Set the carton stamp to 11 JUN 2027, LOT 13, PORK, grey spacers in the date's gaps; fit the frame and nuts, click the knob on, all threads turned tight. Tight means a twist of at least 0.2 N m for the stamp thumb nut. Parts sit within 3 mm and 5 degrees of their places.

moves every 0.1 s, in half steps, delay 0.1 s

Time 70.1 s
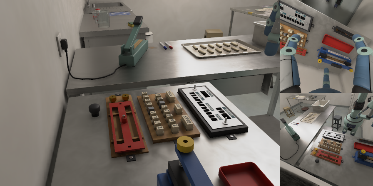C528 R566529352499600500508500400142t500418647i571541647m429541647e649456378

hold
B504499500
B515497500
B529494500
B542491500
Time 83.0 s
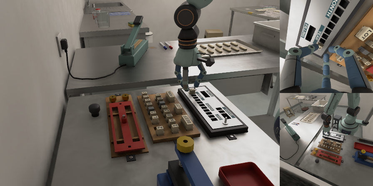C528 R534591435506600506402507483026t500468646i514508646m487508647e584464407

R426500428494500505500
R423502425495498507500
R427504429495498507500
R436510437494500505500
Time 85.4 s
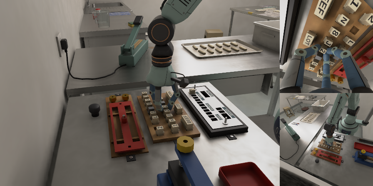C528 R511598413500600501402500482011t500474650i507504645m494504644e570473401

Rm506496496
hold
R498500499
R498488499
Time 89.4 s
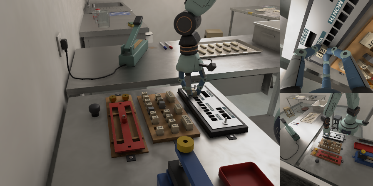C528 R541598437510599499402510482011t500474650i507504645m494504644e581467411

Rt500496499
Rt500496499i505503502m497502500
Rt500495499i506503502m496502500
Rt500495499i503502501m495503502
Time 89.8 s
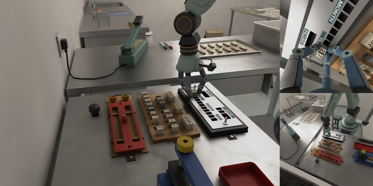C528 R541598437510599499402510482021t500469648i512507646m491506644e581467411

Rt500498499
Rm498501502
Rt500502499m499500501
Ri500499500
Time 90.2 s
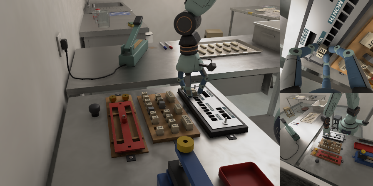C528 R541598437510599499402510482027t500466647i514508647m487508646e581467411

hold
hold
R500486500
R498474499
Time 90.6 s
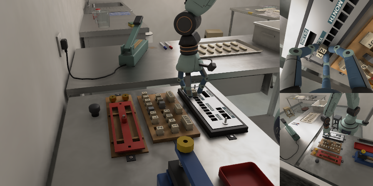C528 R541597437510599499402510482026t500468647i514507647m487508646e581466411

R488470499
R473474501499500502500
R447484503499500504500
R423494503501500506500
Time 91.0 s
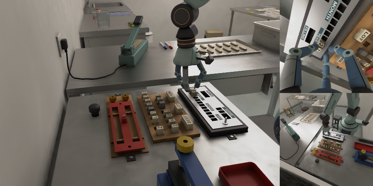C528 R536591437509600499402509482026t500468647i514507647m487508646e583465410

R407498502501500506500
R398500503500500507500
R397502505502500508500
R401502503502500508500
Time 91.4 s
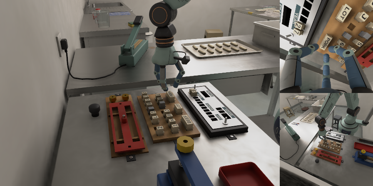C528 R516591438505600500402505483026t500468647i514507647m487508646e575471411

R410504501500500507500
R423512503500500507500
R449522504
R473526501
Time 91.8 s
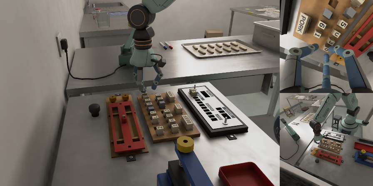C528 R496594439501600500402501483026t500468647i514507647m487508646e563482413

R490524500501500503500
R498520499
R502514501
R502508501
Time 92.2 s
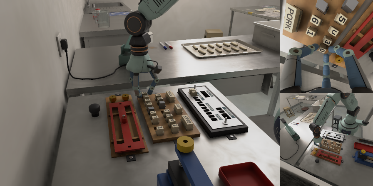C528 R495598438500600500402500482026t500468647i514507647m487508646e561484413

R500504500
hold
hold
hold
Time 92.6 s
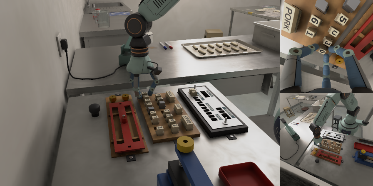C528 R495599438500600500402500483026t500468647i514507647m487508646e561485413

Rt500503502i494497498m505497499
hold
Rt500503502i494497498m505497498
Rt500506500i494497498m506497498
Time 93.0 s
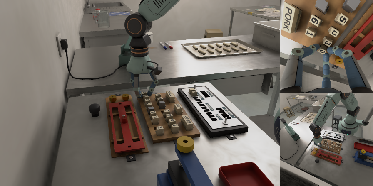C528 R495598438500600500402500483017t500470649i509505645m491505645e561485413

Rt500507499i495497497m505497497
Rt500508499i494497497m505497498
Rt500508499m506496497
hold
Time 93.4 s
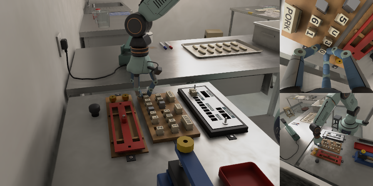C528 R495598439500600500402500483012t500473649i506504644m493504644e561485413

Rt500507498i494497497m505497497
hold
hold
R500486500
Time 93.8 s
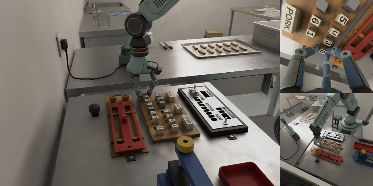C528 R495598439500600500402500483012t500474649i506504644m494504644e561485413

R500468500
R503450499
R508442498
R529450496
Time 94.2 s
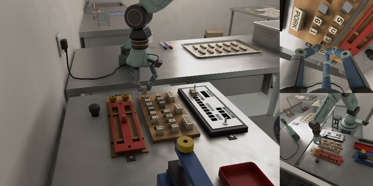C528 R496589438499600500402499483011t500474649i506504644m494504644e565480412

R553464493499500497500
R580480489501500496500
R599492485502500494500
R611498483502500494500
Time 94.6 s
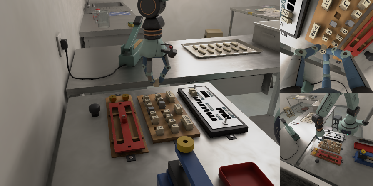C528 R509584437501600501402501483011t500474649i506504644m494504644e573472410

R612500484500500493500
R608502487500500493500
R597504486
R570512490501500496500
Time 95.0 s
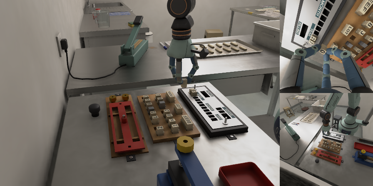C528 R533584433505600501402505483011t500474649i506504644m494504644e586462406

R545518494
R521520497
R506516499
R500512500
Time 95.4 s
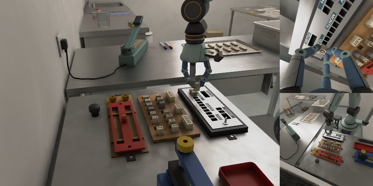C528 R542588432506600501402506483011t500474649i506504644m494504644e590460405

R497508501
hold
R500500500
hold
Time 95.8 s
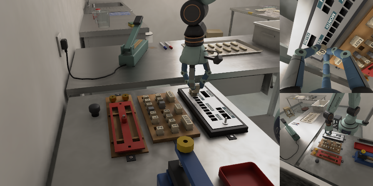C528 R541589432506600501402506483011t500474649i506504644m494504644e589461405

hold
hold
hold
hold
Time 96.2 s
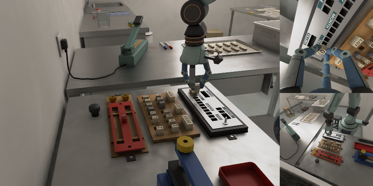C528 R542589432506600501402506483011t500474649i506504644m494504644e589461405

hold
hold
hold
R500508500501498498500
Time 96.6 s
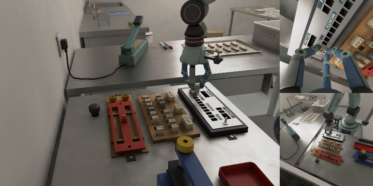C528 R542589432506600501402506483011t500474649i506504644m494504644e589461405

R499516497503498499500
R499520497503498499500
R500520500
R502518501
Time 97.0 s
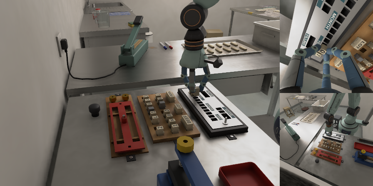C528 R542592431507600503402507481011t500474649i506504644m494504644e587462406

R500514500
R500512500
R500514500
R500514500
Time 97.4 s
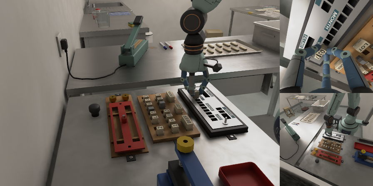C528 R542595432507600503402507481011t500474649i506504644m494504644e585463407

R500512500
R500508500
hold
hold
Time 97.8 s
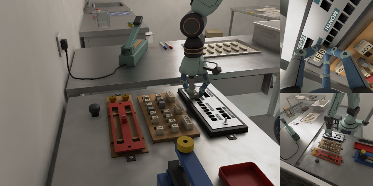C528 R541598432507600503402507481011t500474649i506504644m494504644e583464407

hold
hold
Rt500497498i505502501m495502501
Rm495502502
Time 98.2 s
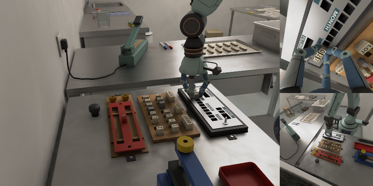C528 R542598432507600503402507481011t500474649i506504644m493504644e583464407

Rt500496499i505502502m495503502
Rt500494500i506503502m495503502
Rt500493500i504502501m497502501
Rt500497499
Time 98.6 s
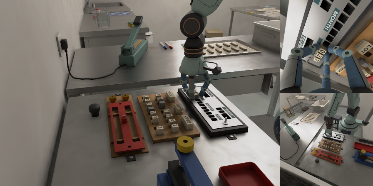C528 R542598432507600503402507481024t500468648i512507646m488507646e583464407

Rt500500499i501500500
Rt500502499
Ri499500500
hold
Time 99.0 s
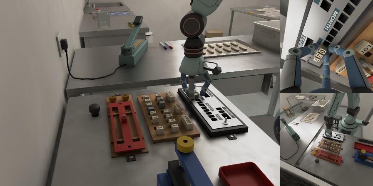C528 R542598432507600503402507481027t500467647i514508646m487508647e583464407

Rt500501500
hold
R500498500
R500486500
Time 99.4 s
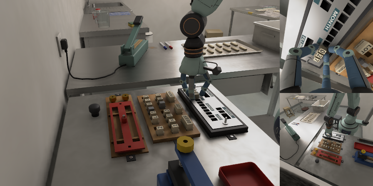C528 R542598432507600503402507481026t500468647i513508646m487508647e583464407

R498472499
R491470489
R481474475499500502500
R464484454
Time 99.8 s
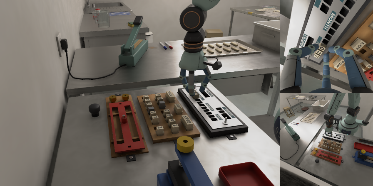C528 R540592430507600503402507481026t500468647i513508646m487508647e586462406

R451494433499500502500
R440500421498500503500
R438500417
R438500414498502503500
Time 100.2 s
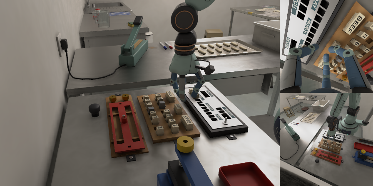C528 R529591415505600502402505481026t500468647i513508646m487508647e583463401

R435500414498502506500
R435500414498500506500
R436500416497500505500
R444506423
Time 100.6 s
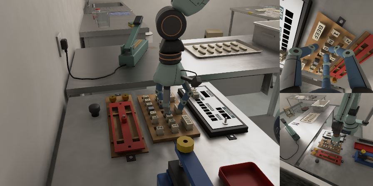C528 R515591396502600502402502482026t500468647i513508646m487508647e577467394

R450510432498500503500
R466520455
R481528478498500503500
R491526492
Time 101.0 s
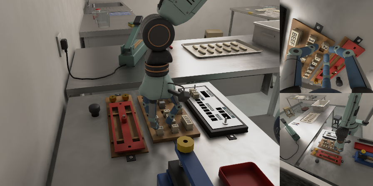C528 R505595383500600501402500482026t500468647i513508646m487508647e569473388

R498518499
R502514501
R502510501
R500504500
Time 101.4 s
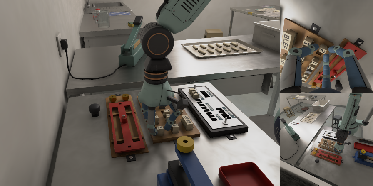C528 R505598383499600500402499482026t500468647i513508646m487508647e567475388

hold
hold
Rt500505501i497498500m503498500
Rt500503502i495497498m506496498
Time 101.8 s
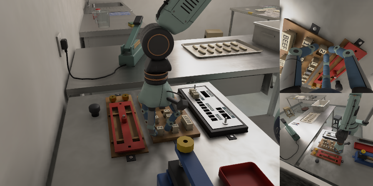C528 R505598383499600500402499482026t500468647i513508646m487508647e567475388

Rt500503501i494496497m506496497
Rt500505501i494496497m507496497
Rt500506500i495497498m506497497
Rt500506500i495497498m506497497
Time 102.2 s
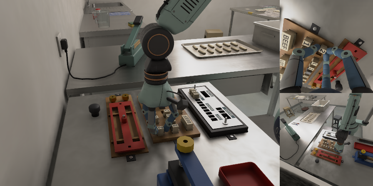C528 R505598383499600500402499482013t500473649i507504644m493504645e567475388

Rt500508499i495497498m506496496
Rt500508498i495497497
Ri494497497m506496496
Ri494496496
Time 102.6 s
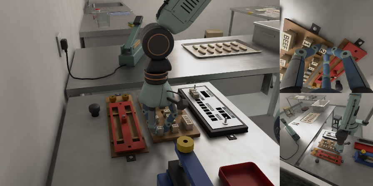C528 R505598383500600500402500482011t500474649i506504644m493504644e568475388

hold
hold
R500486500
R500470500
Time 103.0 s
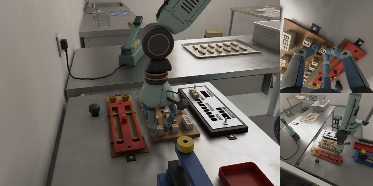C528 R505598383500600500402500482011t500474649i506504644m493504644e567475388

R501452503
R505442506
R519448522501500498500
R533464540i495497497
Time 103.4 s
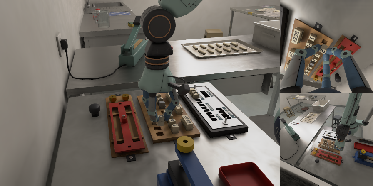C528 R506587384499600500402499482011t500474649i506504644m494504644e573470388

R549482560499500497500
R563494574501500496500
R569498583502500494500
R572500586
